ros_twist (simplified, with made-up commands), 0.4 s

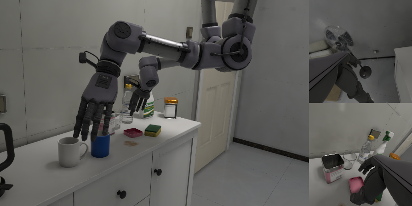R 312 -258 140, 27 -6 -96, -15 -99 2, 66, tips 15 7 124, 24 87 125, 5 88 125, -14 87 122, -37 89 109. L 515 333 276, 15 -9 -98, -28 -96 5, 96, tips 15 12 123, 26 -105 124, 5 -106 125, -16 -106 122, -40 -102 103. Base. Camera 515 1061 530, -22 -94 -25, -97 21 6

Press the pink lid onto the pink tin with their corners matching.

right_twist: {linear: {x: 0.000, y: 0.000, z: 0.000}, angular: {x: 0.00, y: 0.00, z: 0.00}}
right_gripper: {position: 0.085}
right_thumb: {thumb_x: 0.000, thumb_y: -0.015, thumb_z: 0.000}
right_index: {index_x: 0.001, index_y: 0.012, index_z: 0.000}
right_middle: {middle_x: 0.000, middle_y: 0.013, middle_z: 0.000}
right_ring: {ring_x: -0.001, ring_y: 0.016, ring_z: 0.000}
right_little: {little_x: -0.002, little_y: 0.011, little_z: -0.006}
left_twist: {linear: {x: 0.000, y: 0.000, z: 0.000}, angular: {x: 0.00, y: 0.00, z: 0.00}}
left_gripper: {position: 0.096}
left_thumb: {thumb_x: 0.000, thumb_y: 0.000, thumb_z: 0.000}
left_index: {index_x: 0.000, index_y: 0.000, index_z: 0.000}
left_middle: {middle_x: 0.000, middle_y: 0.000, middle_z: 0.000}
left_ring: {ring_x: 0.000, ring_y: 0.000, ring_z: 0.000}
left_little: {little_x: 0.000, little_y: 0.000, little_z: 0.000}
cmd_vel: {linear: {x: 0.000, y: 0.000}, angular: {z: 0.000}}
